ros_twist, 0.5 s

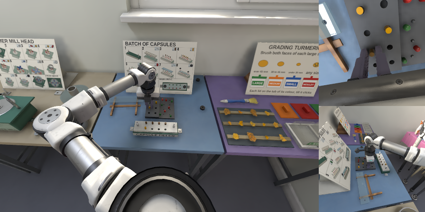R 726 81 32, 0 0 -100, 0 -100 0, 15. Base. Camera 248 4 593, 65 3 -76, 5 -100 0

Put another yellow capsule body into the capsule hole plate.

twist: {linear: {x: -0.001, y: 0.000, z: 0.000}, angular: {x: 0.00, y: 0.00, z: 0.00}}
gripper: {position: 0.012}
cmd_vel: {linear: {x: 0.000, y: 0.000}, angular: {z: 0.000}}
